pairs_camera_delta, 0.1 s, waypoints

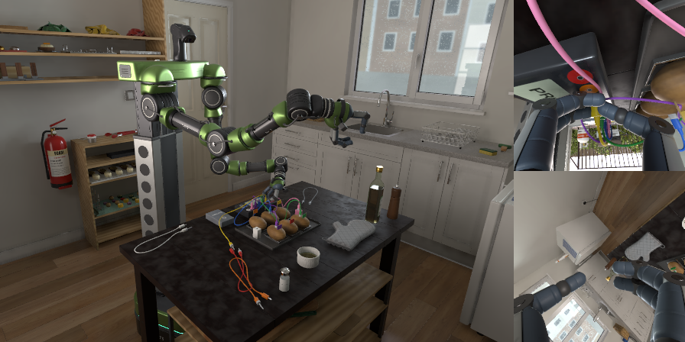R 326 -108 1112, 66 58 48, -75 57 34, 34, tips 0 -26 129, 12 24 131, -12 25 131. L 50 168 1831, -52 85 -10, 43 16 -89, 0, tips 0 7 126, 12 -2 126, -12 -14 131. Base. Camera 1549, 2 -95 -32

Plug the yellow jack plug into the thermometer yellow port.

R: position x=-1 y=+0 z=-1 grip=+1 thumb thumb_x=+0 thumb_y=+0 thumb_z=+0 index index_x=+0 index_y=+0 index_z=+0 middle middle_x=+0 middle_y=+0 middle_z=+0 | L: position x=-1 y=+1 z=+0 rotation rx=-0.1 ry=+0.1 rz=-0.1 grip=+25 thumb thumb_x=+0 thumb_y=+15 thumb_z=+4 index index_x=+0 index_y=-22 index_z=+5 middle middle_x=+0 middle_y=-4 middle_z=-1 | base forward=+0 left=+0 turn_left=+0.0
